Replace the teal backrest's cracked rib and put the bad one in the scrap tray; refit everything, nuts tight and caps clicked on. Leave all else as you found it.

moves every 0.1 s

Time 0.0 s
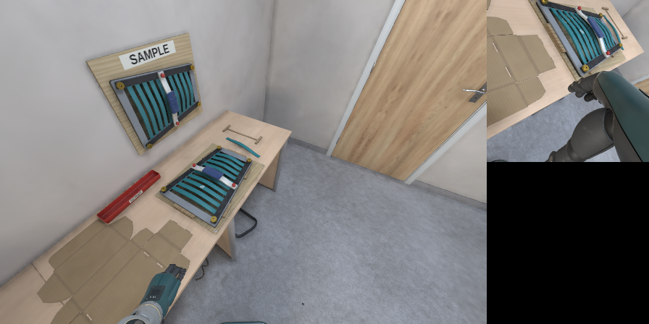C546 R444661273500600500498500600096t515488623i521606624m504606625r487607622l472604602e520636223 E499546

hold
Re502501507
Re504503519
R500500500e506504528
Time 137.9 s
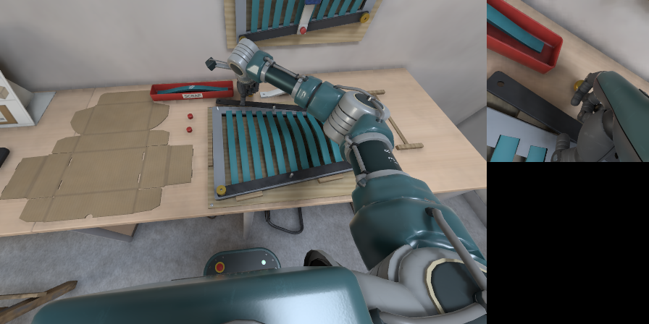C560 R501626391501599483514517598026t516518606i516575607m506544574r490540566l478539560e559574319 E494560

R500511498
R499507498
R499505498
R499503497
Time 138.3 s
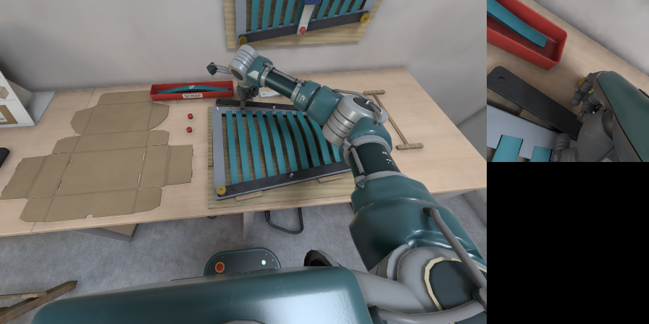C560 R501629391500599483514517598026t516518606i516575607m506544574r490540566l478539560e558576319 E494560

hold
hold
hold
Rt501505500i501495500
hold
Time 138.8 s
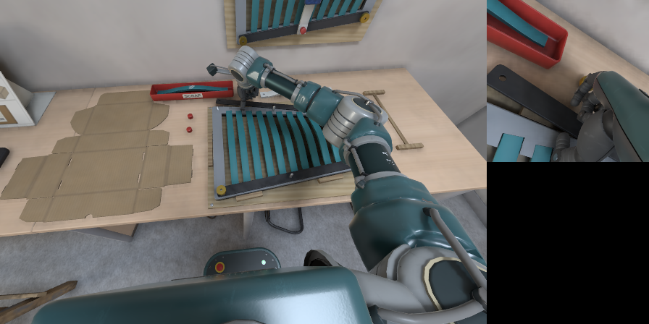C560 R501629390500599483514517598023t516521606i517573607m506544574r490540566l478539560e559576318 E494560

hold
Ri500496501
Ri500496501
Ri500495500
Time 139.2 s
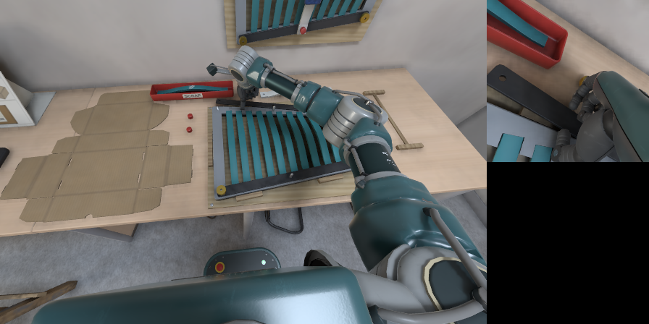C560 R501629390500599483514517598017t517523606i517568608m506544574r490540566l478539560e559576318 E494560

Rt500503500i500495500
Rt501504500i501495500
Rt500500499i500499500
Rt500502499i501497498m500500499r500500499l501500499
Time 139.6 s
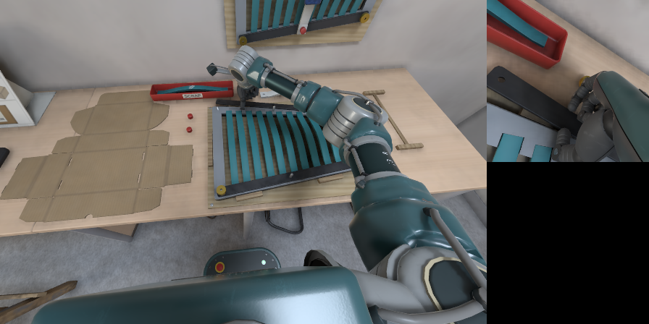C560 R501629390500599483514517598016t517524606i517565609m506544574r490540566l478539560e559576318 E494560

Rt500505498i501495496m500500497r500500497l501500497
R499500498t500506499i501494497
Rm500500497r500500497l501500497
Rm500500497r500500497l500500498
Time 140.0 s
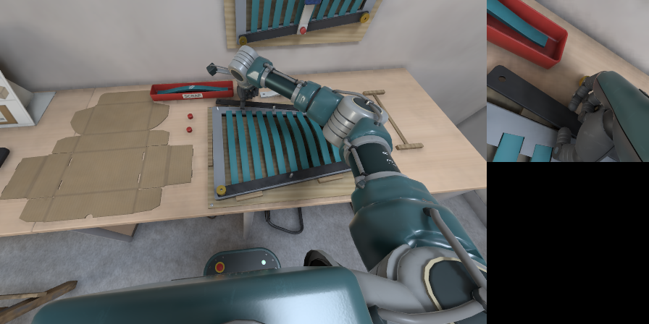C560 R501629390500599483514517598014t517526607i517566608m506544570r490540563l479539556e559576319 E494560

Rt500504498m500500497l500500498
Rm500500497r500500497l500500498
hold
Rm500500497r500500497l500501498
hold
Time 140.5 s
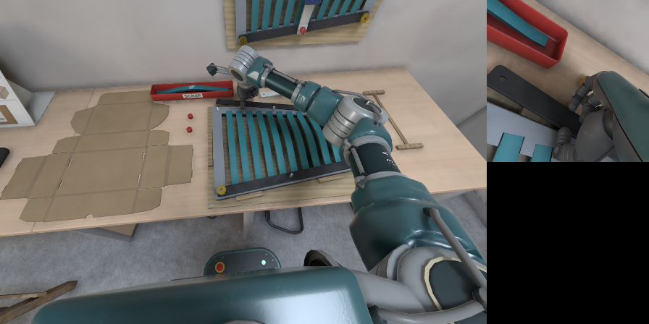C560 R501629390500598483514517598014t517526606i517566608m506544567r491540559l479540554e559576319 E494560

R500500499501500500500m500500497r499501498l500501498
R500498499502500500500
R500495499504500500500
R500490499506500500500m500501499r500501499l500501499
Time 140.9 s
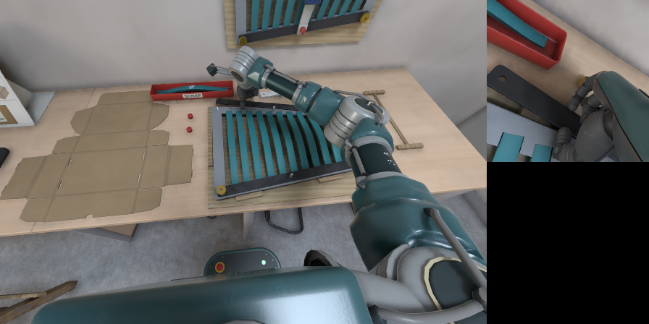C560 R501629390500599484514516598014t517526607i517566608m506544564r490541557l478541552e560576318 E494560

R500485499508500500500
R500483500509500499500
R500482499508500499500r500502499
R500483498507499500500
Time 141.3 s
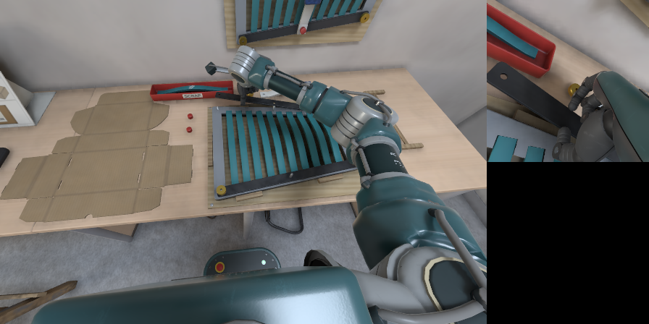C560 R501623391500600495514505599015t517526607i517566608m506545563r490542556l478542551e563575317 E494560

R500484495
R500487492502498500500
R499490489500496500500e508494499
R498494486500495500500
